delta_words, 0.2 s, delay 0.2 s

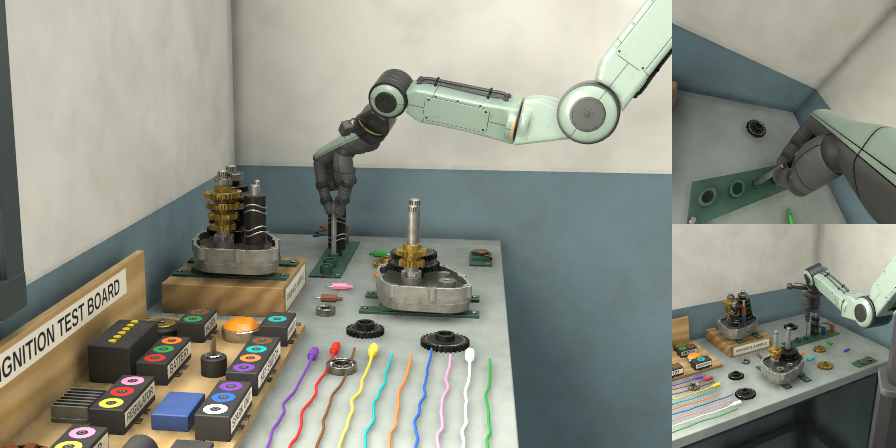R -4 344 1796, -4 100 4, -65 -6 76, 0, tips 19 43 148, 22 66 150, 8 53 81, -14 49 73. Base. Camera 457, 0 21 98, 100 0 0

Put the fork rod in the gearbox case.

R right 10 up 42 near 16 cw 1t502519493i503482493m500501496r500501496 B500500500
